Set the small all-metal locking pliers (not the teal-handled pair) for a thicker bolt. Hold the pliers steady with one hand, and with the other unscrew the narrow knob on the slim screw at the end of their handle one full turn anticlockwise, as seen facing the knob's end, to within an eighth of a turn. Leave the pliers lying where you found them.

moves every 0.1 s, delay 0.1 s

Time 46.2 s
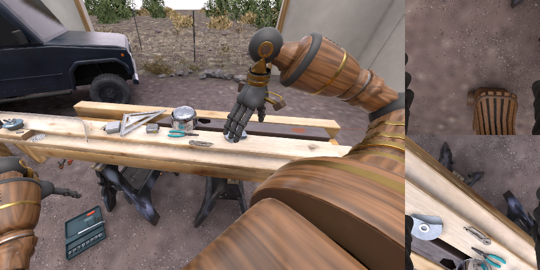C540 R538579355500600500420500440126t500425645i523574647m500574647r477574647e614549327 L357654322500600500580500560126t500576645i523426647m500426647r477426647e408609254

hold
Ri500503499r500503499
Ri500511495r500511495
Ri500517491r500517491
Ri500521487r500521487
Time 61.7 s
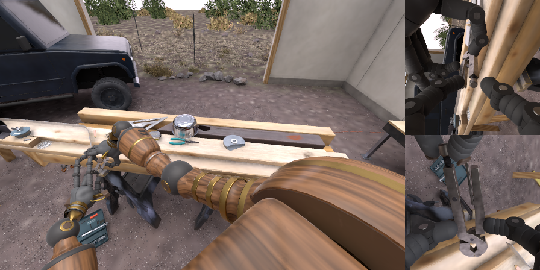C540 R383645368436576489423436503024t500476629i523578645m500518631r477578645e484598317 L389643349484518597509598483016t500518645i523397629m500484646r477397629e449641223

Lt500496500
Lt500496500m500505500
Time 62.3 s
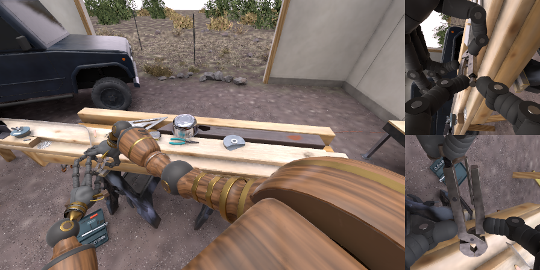C540 R383645368436576489423436503024t500476629i523578645m500518631r477578645e484598317 L388643348484518597514598484005t500513645i523397629m500490647r477397629e449641223

L501499500507491452500t500488494i500506505m500519489r500506505
L501499500508491451500t500488494i500506505m500520490r500506505
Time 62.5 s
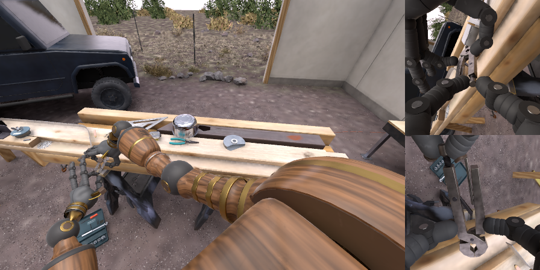C540 R383645368436576489423436503024t500476629i523578645m500518631r477578645e484598317 L388643349484518597542590490004t500512645i523398630m500490647r477398630e449641223

L501500499508491451500t500487494i500506505m500520490r500506505
L500500499508490451500i500506505r500506505
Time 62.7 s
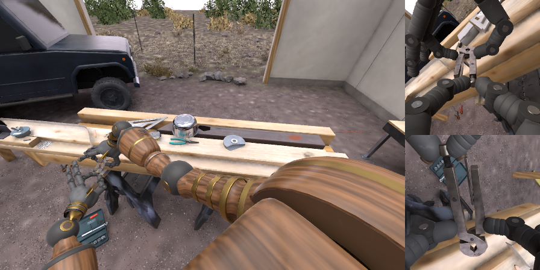C540 R383645368436576489423436503024t500476629i523578645m500518631r477578645e484598317 L388643349484519597566575497003t500512644i523401632m500491646r477401632e449641223

L500499499508490450500i500507505r500507505
L501499499508491450500i500507504r500507504
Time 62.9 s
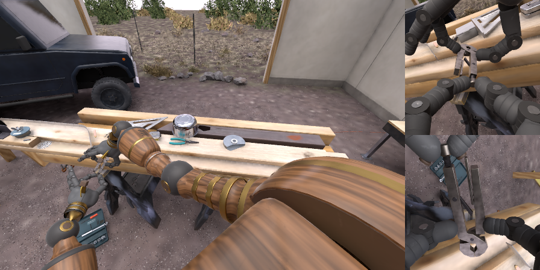C540 R383645368436576489423436503024t500476629i523578645m500518631r477578645e484598317 L388643349484518597592537508003t500512644i523405635m500491646r477405635e449641223

L500499500508491451500i500507504r500507504
L500499500508491451500i500507504r500507504
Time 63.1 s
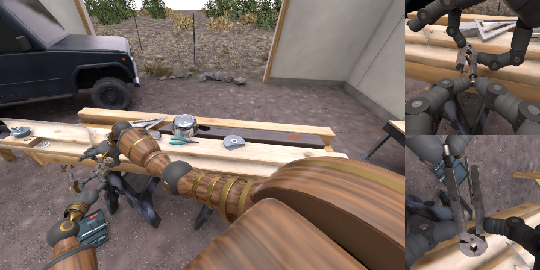C540 R383645368436576489423436503024t500476629i523578645m500518631r477578645e484598317 L388643349484518597599499516003t500512644i523410639m500491646r477410639e449641223

L500499499508491451500i500507504r500507504
L501500499508490451500i500507504r500507504
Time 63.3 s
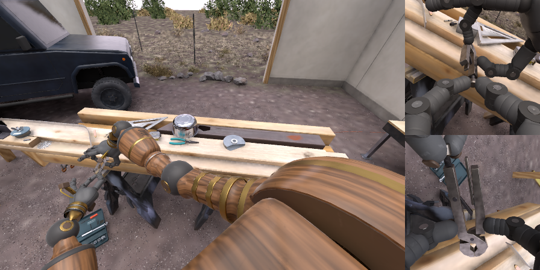C540 R383644368436576489423436503024t500476629i523578645m500518632r477578645e484598317 L388643349484518597590462522003t500512644i523413641m500491646r477413641e448641223

L501499499508490451500i500506503r500506503
L501499499508491451500
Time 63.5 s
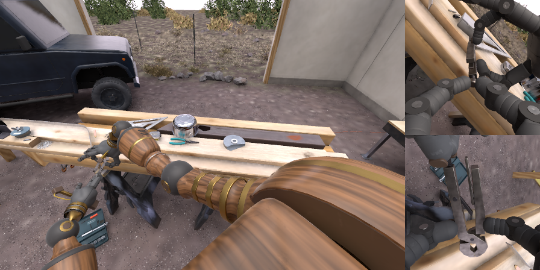C540 R383645368436576489423436503024t500476629i523578645m500518632r477578645e484598317 L388643349484518597568431524003t500512644i523418643m500491646r477418643e449641223

L501499499508491451500
R500499500 L500499499507491454500
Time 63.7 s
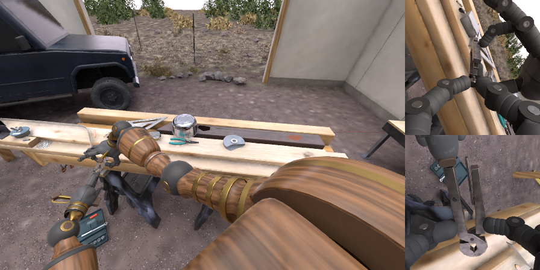C540 R383645368436576489423436503024t500476629i523578645m500518632r477578645e484598317 L389643348484518597536410523003t500512644i523421644m500491646r477421644e449641223

R499499500 L499499499504495471500
L499500499502498490500
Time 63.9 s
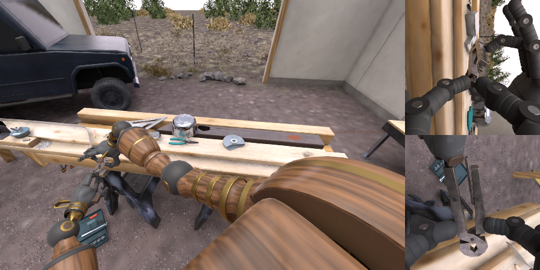C540 R383644368436576489423436503024t500476629i523578645m500518632r477578645e484598317 L388643349484518597501402519003t500512644i523421645m500491646r477421645e449641223

hold
L501499499500500500500
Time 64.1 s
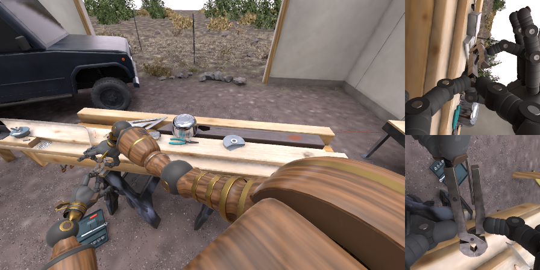C540 R383645368436576489423436503024t500477629i523578645m500518632r477578645e484598317 L388643348484519597492402518003t500512644i523421645m500491646r477421645e448641223

hold
Rt500514492m500480488
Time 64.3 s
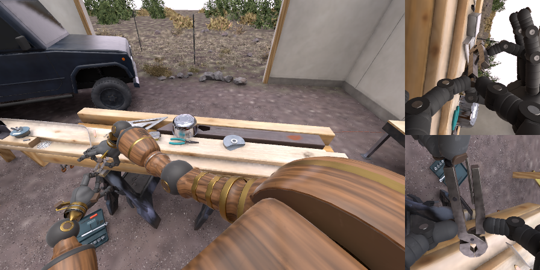C540 R383645368436576489423436503024t500477629i523578645m500518632r477578645e484598317 L388643348484518597492402517003t500512644i523421645m500491646r477421645e449641223

Lt500490496i500501500m500515493r500501500
L501499500500500499500t500497499m500505498
L501499499501500498500t500501500i500499500m500499500r500499500
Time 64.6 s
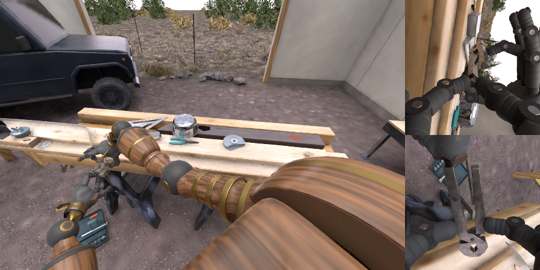C540 R383645368436576489423436503024t500476629i523578645m500518632r477578645e484598317 L388643348484518597492402517003t500512644i523422645m500491646r477422645e449641223

L501499497501500498500t500502500i500499500m500498500r500499500
L501499495499500503500t500503500m500497500
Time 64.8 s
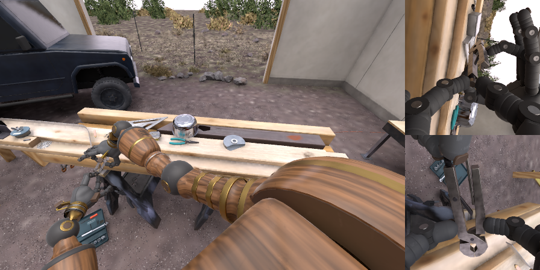C540 R383645368436576489423436503024t500477629i523578645m500518632r477578645e484598317 L389643349484518597490402517005t500512645i523422645m500490646r477422645e449641223

L501499496496504520500t500503500
L501499498494508538500i500499499m500498500r500499499
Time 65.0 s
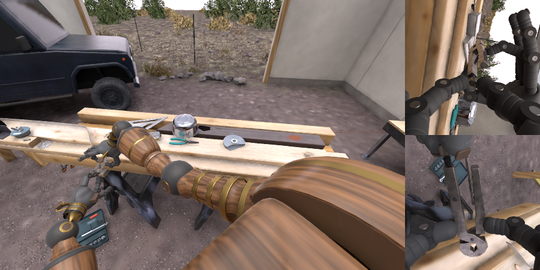C540 R383645368436576489423436503024t500477629i523578645m500518632r477578645e484598317 L389643348484518597492402517008t500514645i523421645m500488646r477421645e449642222

L500499500493509547500i500488493m500498500r500488493
L500500500493509549500t500501500i500485491m500498500r500485491
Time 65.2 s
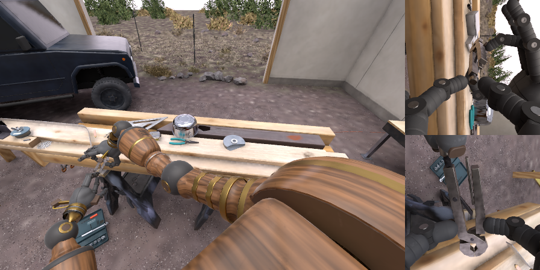C540 R383645368436576489423436503024t500477629i523578645m500518632r477578645e484598317 L389643347484519597520404522011t500515645i523421645m500487646r477421645e449642222

L500500500493509549500t500501500i500484490r500484490
L500500499492509549500i500487491r500487491
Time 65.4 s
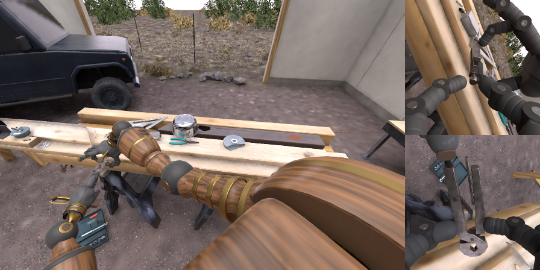C540 R383645368436576489423436503024t500477629i523578645m500518632r477578645e484598317 L389643347484518597555420524012t500516645i523412640m500486646r477412640e449642222

L501499499492509548500t500501500i500491493m500499500r500491493
L501499500492509548500i500494495r500494495
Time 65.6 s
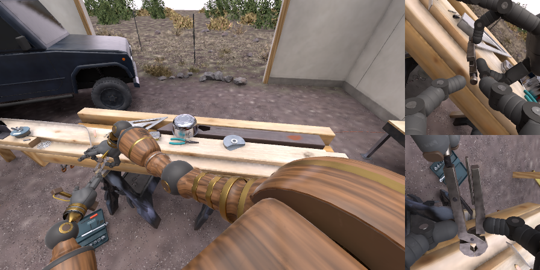C540 R383645368436576489423436503024t500477629i523578645m500518632r477578645e484598317 L389643347484518597581447524013t500516645i523404634m500485646r477404634e449642222

L500500500492509549500
L500499500493509549500
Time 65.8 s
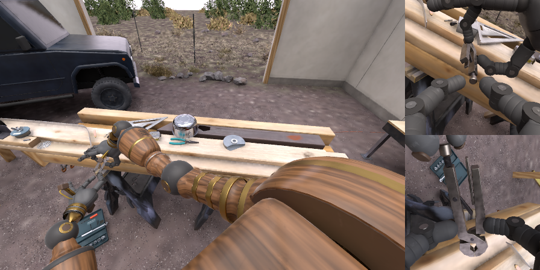C540 R383645368436576489423436503024t500477629i523578645m500518632r477578645e484598317 L389643347484519597596481520014t500517645i523400631m500485646r477400631e449642222

L500499499493510548500i500499499r500499499
L500500499492509548500
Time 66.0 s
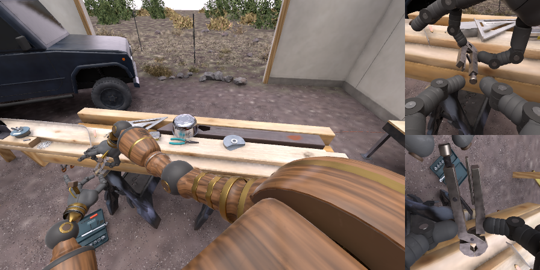C540 R383645368436576489423436503024t500477629i523578645m500518632r477578645e484598317 L389643347484518597597519513015t500517645i523398630m500485646r477398630e449642222

L500500500492509548500
L501499500492509549500
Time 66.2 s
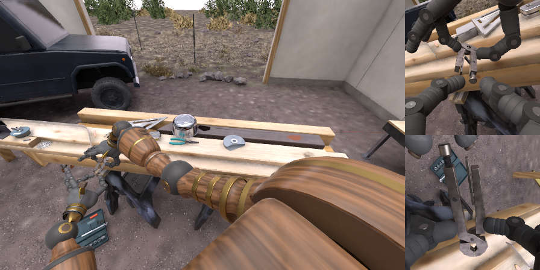C540 R383645368436576489423436503024t500477629i523578645m500518632r477578645e484598317 L389643347484518597585553504015t500517645i523398629m500485646r477398629e449642222

L501499500492509549500
R501498499 L501499499493509546500
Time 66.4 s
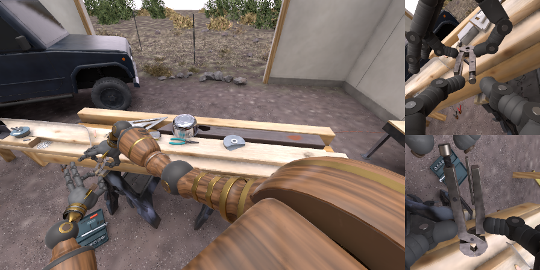C540 R383645368436576489423436503024t500477629i523578645m500518632r477578645e484598317 L389643347484518597560580495015t500517645i523398629m500485646r477398629e449642222

L500499501495507533500
L499501505497504519500
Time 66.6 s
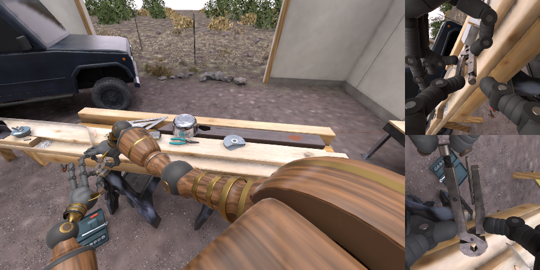C540 R383644368436576489423436503024t500477629i523578645m500518632r477578645e484598317 L389643347484518597528595487015t500517645i523398629m500485646r477398629e449642222

Rm500479487 L500501505498502509500
hold
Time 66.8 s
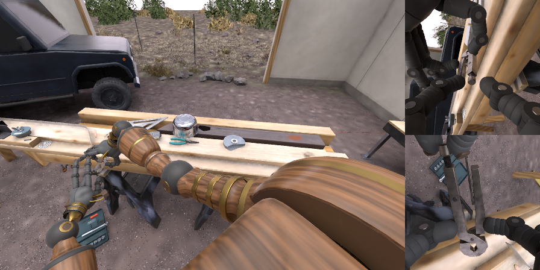C540 R383644369436576489423436503024t500477629i523578645m500518632r477578645e484598317 L388643349484518597512598484015t500517645i523398629m500485646r477398629e448641223

hold
hold
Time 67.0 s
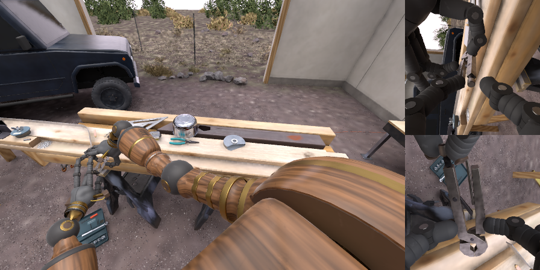C540 R384645368436576489423436503024t500476629i523578645m500518632r477578645e484598317 L389644349484519597509598483015t500517645i523398629m500485646r477398629e449641223

R500499498 L500499498
hold
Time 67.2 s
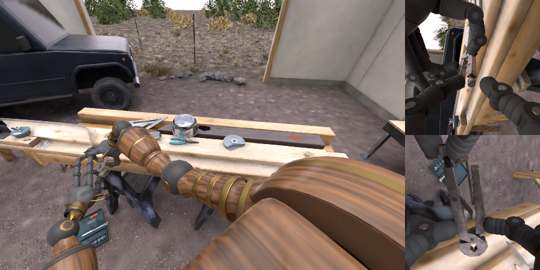C540 R383644369436576489423436503024t500476629i523578645m500518632r477578645e484598317 L389643349484519597509598483015t500517645i523398629m500485646r477398629e448641224

L500499499500499499500t500495500m500505500
L500498500501499498500
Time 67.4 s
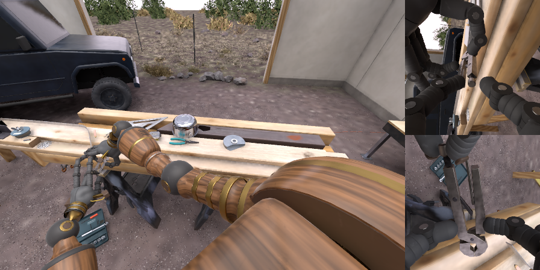C540 R383645368436576489423436503024t500476629i523578645m500518632r477578645e484598317 L389643349484519597510598483015t500517645i523398629m500485646r477398629e449641223

L500498500501500498500
Lt500495500m500505500
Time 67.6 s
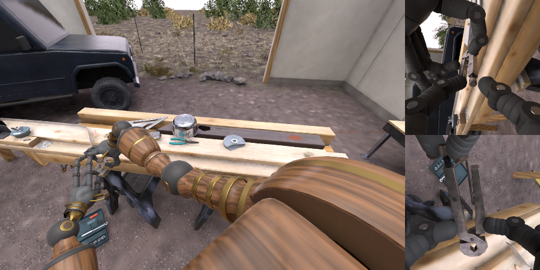C540 R383645368436576489423436503024t500476629i523578645m500518632r477578645e484598317 L389643349484518597511598483009t500514645i523398629m500487647r477398629e449641223

Lt500501500m500505500
Lt500498499m500503499
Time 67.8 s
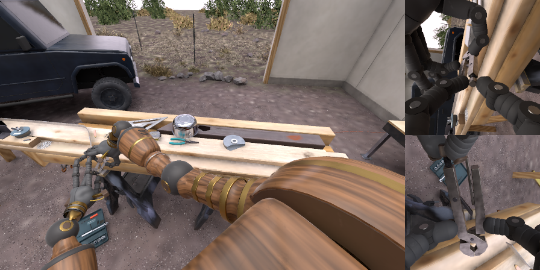C540 R383645368436576489423436503024t500477629i523578645m500518632r477578645e484598317 L388643349484518597512598484006t500513645i523398629m500489647r477398629e448641223

L500499500502498489500t500493497i500503503m500510495r500503503
L501500500505494469500t500487494i500506505m500517491r500506505
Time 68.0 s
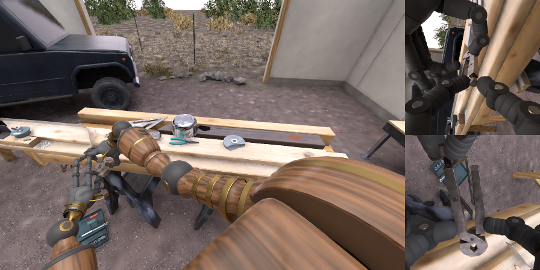C540 R383645368436576489423436503024t500476629i523578645m500518632r477578645e484598317 L388643349484518597514598484006t500514645i523398629m500490647r477398629e448641223

L501500500507491455500t500486494i500506505m500519490r500506505
L500499499508491451500t500486494i500506505r500506505
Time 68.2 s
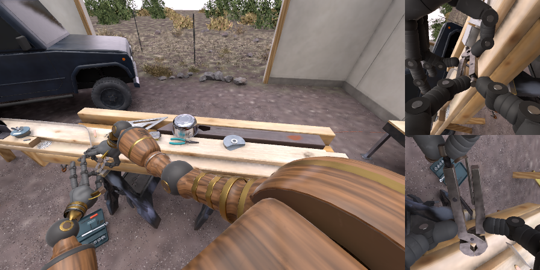C540 R383645368436576489423436503024t500476629i523578645m500518632r477578645e484598317 L388643349484518597542590490003t500512644i523401632m500491646r477401632e448641223

L500499499508491451500i500506505r500506505
L500499499508491450500i500507505r500507505
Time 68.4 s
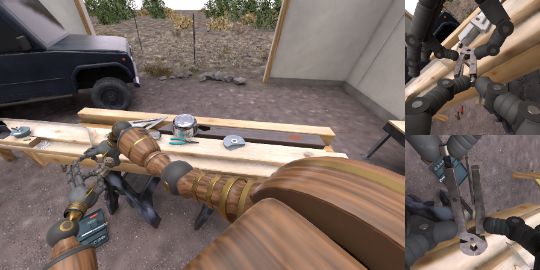C540 R383645368436576489423436503024t500477629i523578645m500518632r477578645e484598317 L388643349484518597573569499003t500512644i523404635m500491646r477404635e448641223

L501499500508491450500i500507505r500507505
L500499500508491451500i500506504r500506504
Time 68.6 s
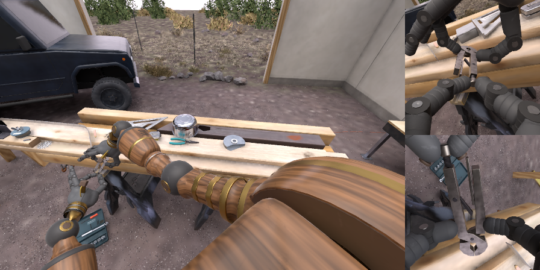C540 R383645368436576489423436503024t500476629i523578645m500518632r477578645e484598317 L388643349484518597593536508003t500512644i523408638m500491646r477408638e448641223

L500499499507490451500i500506504r500506504
L500499499507490451500
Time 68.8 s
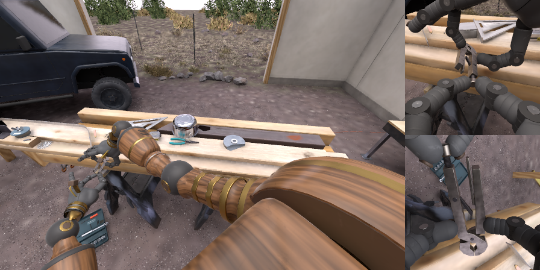C540 R383644368436576489423436503024t500476629i523578645m500518632r477578645e484598317 L388643349484518597599509514003t500512644i523411640m500491646r477411640e448641223

L501499500508491451500
L500499500509491450500
